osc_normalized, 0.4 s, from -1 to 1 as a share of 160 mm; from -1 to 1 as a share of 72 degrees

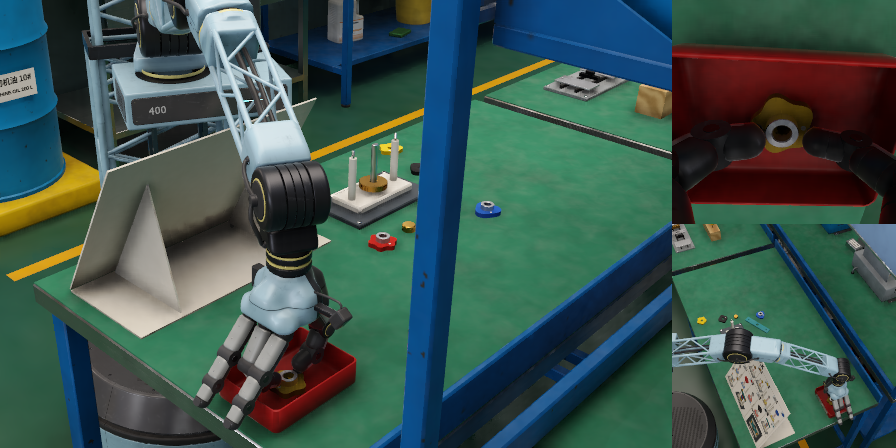R 963 -24 873, 0 -2 -100, 45 -89 2, 27, tips 0 -26 158, 30 125 157, 0 24 160, -30 124 158. Base. Camera 1905 -309 1640, -83 31 -47, 34 94 2

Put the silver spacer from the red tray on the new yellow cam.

[0.000, 0.000, 0.000, 0.000, 0.000, 0.000, 0.76, 0.000, -0.009, 0.002, 0.000, 0.000, 0.000, 0.000, -0.010, 0.001, 0.000, 0.000, 0.000, 0.000, 0.000, 0.000]
